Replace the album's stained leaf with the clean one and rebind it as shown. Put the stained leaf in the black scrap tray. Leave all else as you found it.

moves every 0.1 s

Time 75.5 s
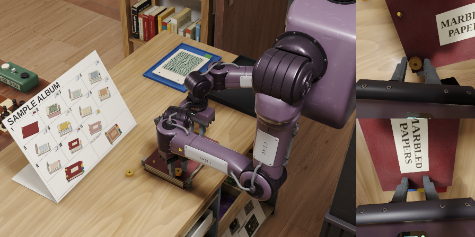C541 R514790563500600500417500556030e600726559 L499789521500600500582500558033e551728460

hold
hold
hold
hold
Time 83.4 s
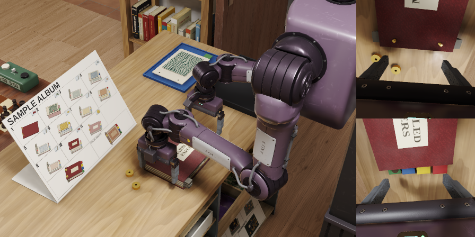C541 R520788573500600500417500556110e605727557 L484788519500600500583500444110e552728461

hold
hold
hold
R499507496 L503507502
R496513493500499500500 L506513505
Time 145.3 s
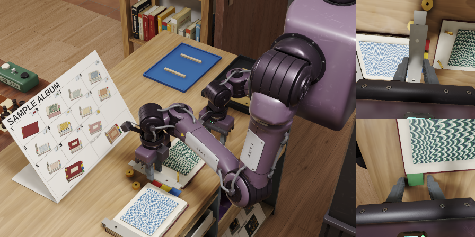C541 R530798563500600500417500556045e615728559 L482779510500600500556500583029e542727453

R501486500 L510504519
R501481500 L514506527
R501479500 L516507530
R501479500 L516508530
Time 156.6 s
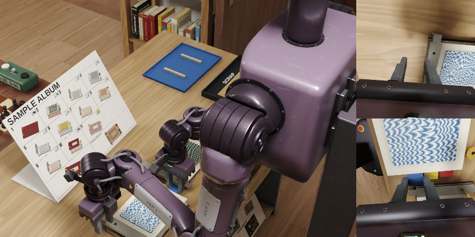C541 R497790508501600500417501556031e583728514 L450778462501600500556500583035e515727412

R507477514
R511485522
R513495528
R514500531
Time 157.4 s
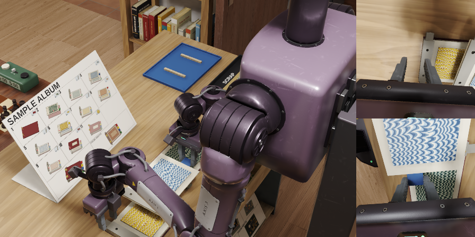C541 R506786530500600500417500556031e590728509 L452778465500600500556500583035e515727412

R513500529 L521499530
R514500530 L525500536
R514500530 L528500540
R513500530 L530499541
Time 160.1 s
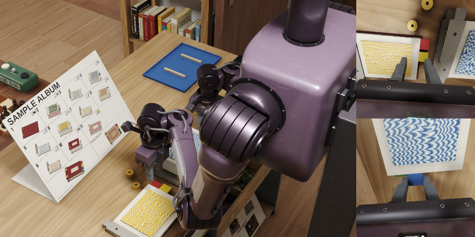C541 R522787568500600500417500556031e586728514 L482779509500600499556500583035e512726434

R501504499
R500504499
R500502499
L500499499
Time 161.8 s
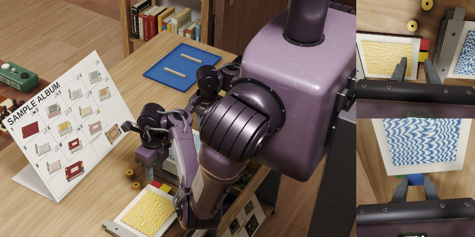C541 R522788567500600500417500556031e586728514 L482779509500600499556500583035e512726434

R500504499
R500504499
hold
R501500498
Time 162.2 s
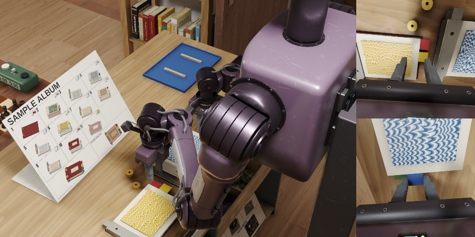C541 R522790568500600500417500556031e588728515 L482779509500600499556500583035e512726434

hold
hold
R500502499
R500505499
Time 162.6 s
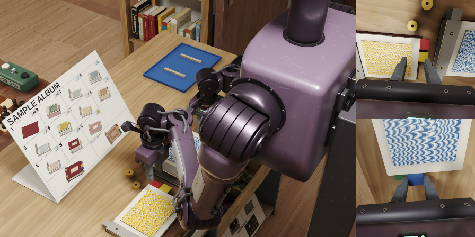C541 R522791567500600500417500556031e588728515 L482779509500600499556500583035e512726434

R500504499
R500501499
R501500499
R501500499
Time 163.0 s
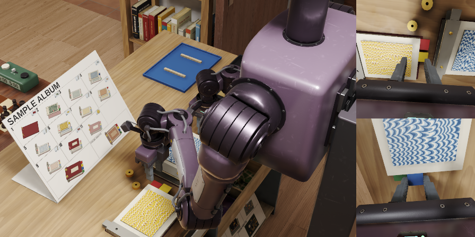C541 R522792567500600500417500556031e589728517 L482779509500600499556500583035e512726434

R501500498
R501500498
R500500498
R499500498
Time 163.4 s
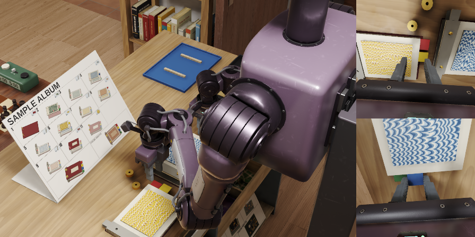C541 R522792567500600500417500556031e589728517 L482779509500600499556500583035e512726434

R499504498
R500509499
R501510499
R501508500
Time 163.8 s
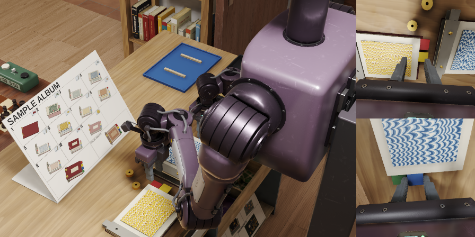C541 R522796567500600499417500555031e590728519 L482779509500600499556500583035e512726434

R501505500
hold
R501499499
hold
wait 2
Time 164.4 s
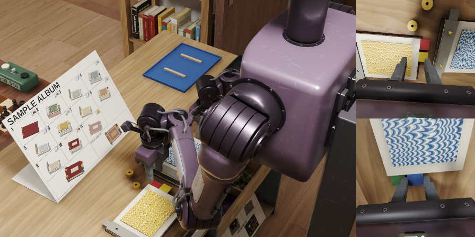C541 R522797567500600500417500556031e592728521 L482779509500600499556500583035e512726434

R500499499500500500514
hold
hold
hold
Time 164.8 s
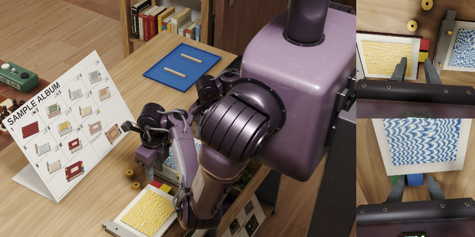C541 R522797567500600500417500556045e592728521 L482779509500600499556500583035e512726434

hold
hold
R501496499
R500489499
R500482498
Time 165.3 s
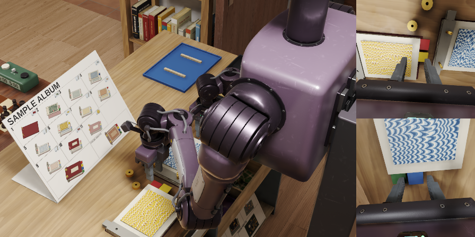C541 R522795568500600500417500556045e591728519 L482779509500600499556500583035e512726434

R499476498
R500477498
R500482499
R501489499
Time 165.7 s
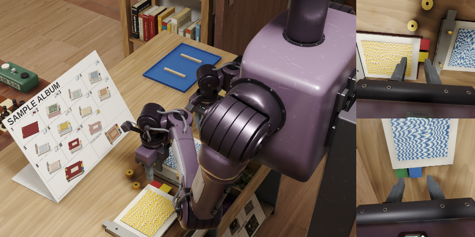C541 R522787567500600500417500556045e585728512 L482779509500600499556500583035e512726434

hold
hold
hold
R496499492 L497499493
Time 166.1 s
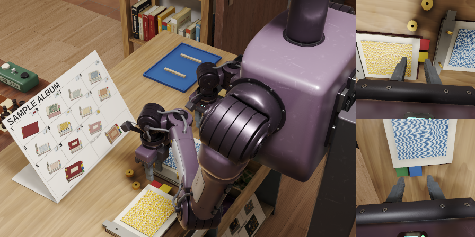C541 R522785567500600500417500556045e585728512 L482779509500600499556500583035e512726434

R491499484 L492499486
R486499474 L487499479
R482499467 L484499474
R478499462 L480500469
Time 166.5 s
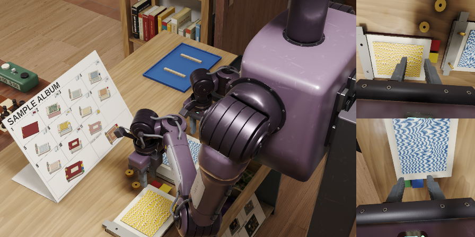C541 R516785557500600500417500556045e586728510 L476778501500600500556500583035e511726428

R476499459 L477500465
R475499457 L476500463
R475499457 L476499464
R476499457 L476499464
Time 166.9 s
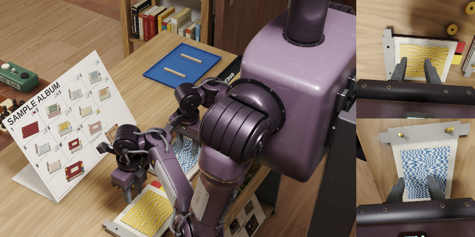C541 R505785539501600500417500556045e586728511 L466778486501600500556500583035e512727419

R476500457 L476499463
R475499458 L476500464
R476500459 L478500466
R480503465 L481500471
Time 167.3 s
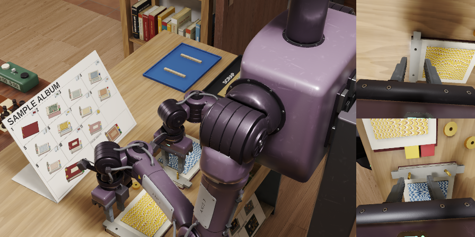C541 R494785520501600500417500556045e580728512 L455779470501600500556500583035e514727414

R485507473 L484499476
R492510484 L489499483
R498512494 L494499488
R500508499 L498499494
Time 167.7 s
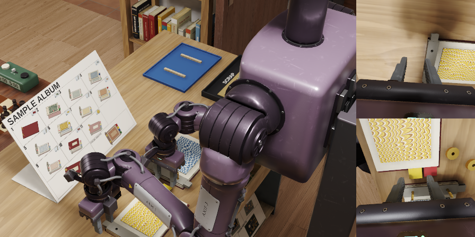C541 R489790512501600500417500556045e576727515 L449779462501600500556500583035e515727412

hold
hold
hold
hold
R502499500 L502499501
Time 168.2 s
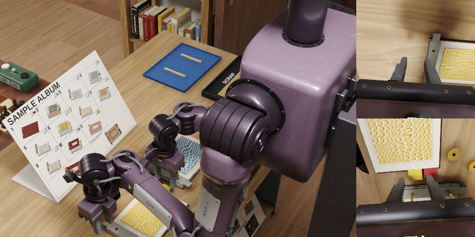C541 R489790512500600500417500556045e576727515 L449778461500600500556500583035e515727412

hold
L501499501
R501499501
hold
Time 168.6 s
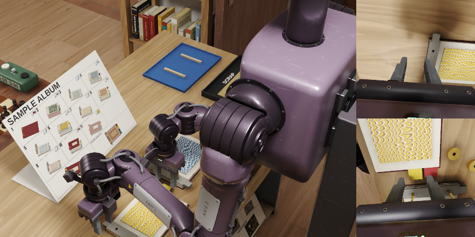C541 R489790512500600500417500556045e576727515 L449778462500600500556500583035e515727412

hold
R501506500
R501513500 L502499500
R501515500
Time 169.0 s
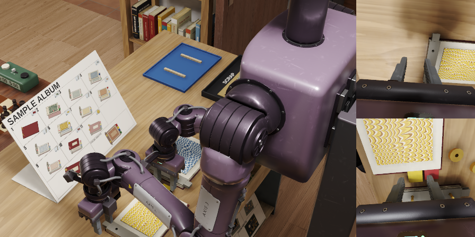C541 R489794512501600500417500556045e576727517 L449778462500600500556500583035e515727412

R501512500
R501507500
hold
hold
R501499500500500500460
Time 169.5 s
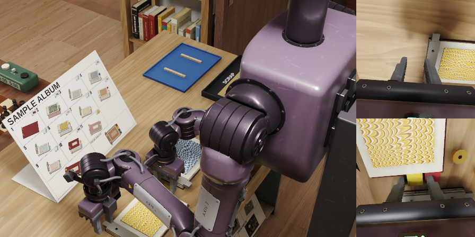C541 R489797512500600500417500556045e576727518 L449778462500600500556500583035e515727412

R501499500500500500460
R501499500500500501460
R501499500500500501460
hold
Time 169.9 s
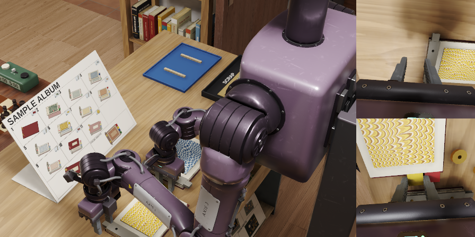C541 R489797512500600500417500556031e576727518 L449778462500600500556500583035e515727412

hold
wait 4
R501491500
R502482501
R503474503
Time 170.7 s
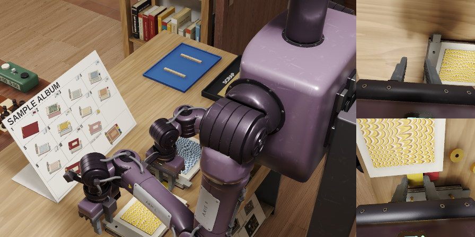C541 R489793513500600500417500556031e577727517 L449778462501600500556500583035e515727412

R504472507
R508480516
R511490524
R513496528
